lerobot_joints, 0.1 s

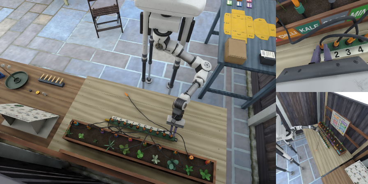R joints -84 73 92 108 -53 -55 -28, 803 226 76, 68 1 -74, -2 -100 -3, 12. Torso joints 654. Base. Camera 1146 114 1151, -48 -16 -86, -29 96 -2
{"j1.pos": -84.2, "j2.pos": 72.9, "j3.pos": 91.8, "j4.pos": 108.3, "j5.pos": -53.4, "j6.pos": -55.5, "j7.pos": -27.7, "grip.pos": 11, "t1.pos": 653.7, "forward.pos": 0.0, "left.pos": 0.0, "turn_left.pos": 0.0}

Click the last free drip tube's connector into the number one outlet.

{"j1.pos": -83.8, "j2.pos": 72.7, "j3.pos": 92.2, "j4.pos": 107.4, "j5.pos": -53.9, "j6.pos": -55.7, "j7.pos": -27.3, "grip.pos": 0, "t1.pos": 653.4, "forward.pos": -0.1, "left.pos": 0.0, "turn_left.pos": 0.0}
